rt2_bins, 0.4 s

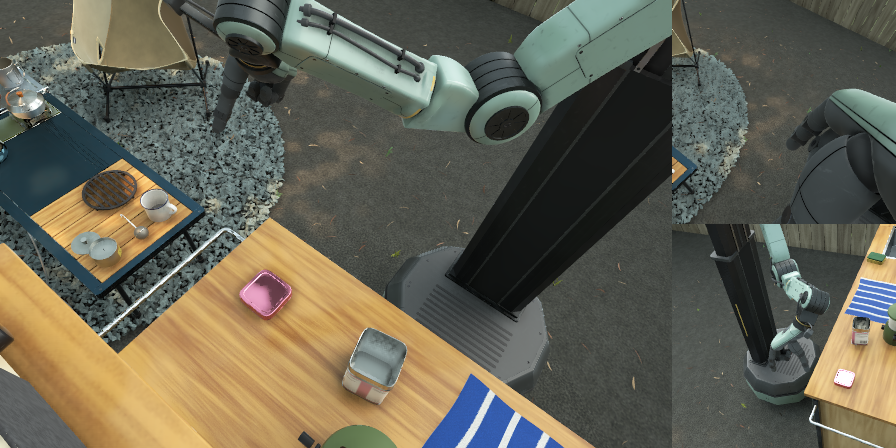R 423 -542 1063, 22 -30 -93, -96 -23 -15, 70, tips 20 -5 149, 20 116 150, 8 52 90, -13 48 80. Camera 793 -107 1523, -50 -30 -82, -60 79 8

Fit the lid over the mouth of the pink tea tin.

0 150 162 111 120 130 181 106 128 132 128 128 126 128 128 128 127 127 128 128
